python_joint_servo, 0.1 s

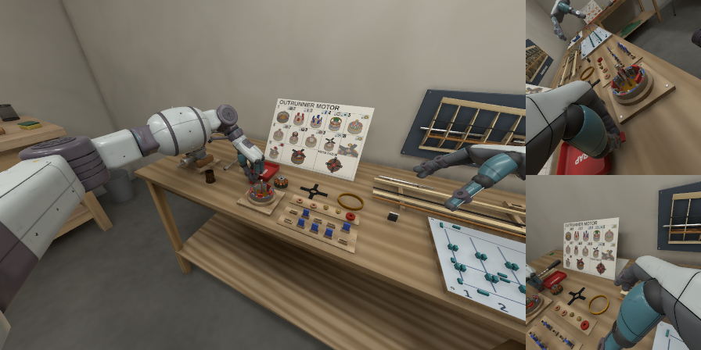R joints -25 123 57 104 130 -30 25, 773 -146 177, -18 65 -74, 97 26 -1, 119, tips 21 -14 152, 30 130 154, 6 130 155. L joints 114 59 -77 77 120 -78 -78, 797 383 18, 7 -3 -100, 1 100 -3, 0, tips 21 -49 153, 25 -65 155, 9 -55 81. Torso joints 292. Base. Head 29 32. Camera 253 42 437, 74 40 -54, 48 -88 0
right.servo_j([-0.430, 2.147, 1.003, 1.817, 2.263, -0.521, 0.435])
right.gripper.move(0.119)
right.move_thumb(0.021, -0.014, 0.152)
right.move_index(0.030, 0.130, 0.154)
right.move_middle(0.006, 0.130, 0.155)
left.servo_j([1.993, 1.025, -1.341, 1.339, 2.095, -1.358, -1.359])
left.gripper.move(0.000)
left.move_thumb(0.021, -0.049, 0.153)
left.move_index(0.025, -0.065, 0.155)
left.move_middle(0.009, -0.055, 0.081)
torso.move(0.292)
base.move(0.000, 0.000, 0.000)
head.move(0.498, 0.567)

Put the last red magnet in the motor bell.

right.servo_j([-0.431, 2.147, 1.003, 1.815, 2.263, -0.521, 0.434])
left.servo_j([1.988, 1.031, -1.336, 1.324, 2.096, -1.369, -1.374])
left.move_thumb(0.022, -0.052, 0.152)
left.move_index(0.026, -0.061, 0.153)
left.move_middle(0.009, -0.055, 0.080)
head.move(0.496, 0.567)
